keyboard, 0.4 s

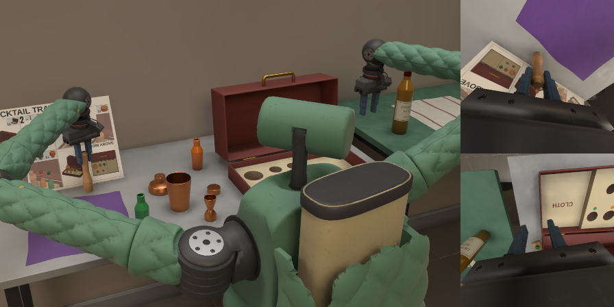R 480 717 1756, 0 100 0, -84 0 -53, 40. L -487 832 1611, -1 100 0, -71 0 -70, 24. Base. Camera 956, 0 45 89, 100 0 0

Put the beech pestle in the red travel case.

L> d59 r46 w1 x24
